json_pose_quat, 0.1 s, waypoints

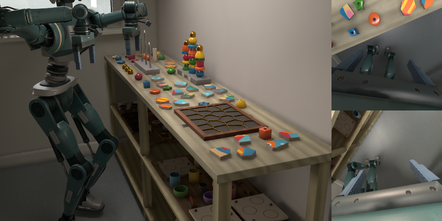R 357 -394 260, 0 0 -100, 0 -100 0, 110. L 416 -13 244, 0 0 -100, 0 -100 0, 110. Base. Camera 1146 -1795 597, -29 90 -33, 96 29 -3
{"right": {"position": [0.357, -0.394, 0.260], "rotation": [0.001, -1.000, 0.000, -0.001], "gripper": 0.110}, "left": {"position": [0.416, -0.013, 0.244], "rotation": [0.000, -1.000, 0.000, 0.000], "gripper": 0.110}, "base": [0.000, 0.000, 0.000]}

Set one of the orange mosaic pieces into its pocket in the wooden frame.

{"right": {"rotation": [0.000, -1.000, 0.000, 0.000]}, "base": [0.000, 0.013, -0.034]}
